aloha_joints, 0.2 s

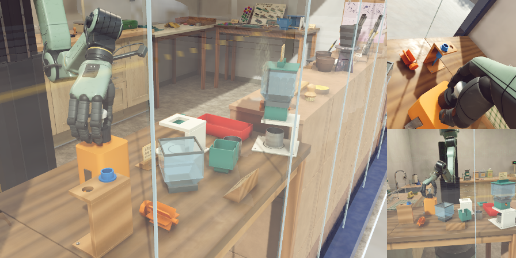R joints 27 8 115 -27 -96 41, 485 -299 152, 1 0 -100, 22 -98 0, 51, tips 20 21 149, 27 91 150, 5 92 150, -16 92 146. Torso joints 821. Camera 1003 -984 490, -35 86 -37, 92 38 1
[0.474, 0.139, 2.006, -0.479, -1.676, 0.709, 0.45, 0.020, 0.021, 0.149, 0.027, 0.091, 0.150, 0.005, 0.092, 0.150, -0.016, 0.092, 0.146, 0.821]

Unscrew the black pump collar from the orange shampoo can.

[0.416, 0.217, 1.904, -0.629, -1.834, 0.996, 0.45, 0.019, 0.021, 0.149, 0.027, 0.091, 0.150, 0.005, 0.092, 0.150, -0.016, 0.091, 0.146, 0.821]
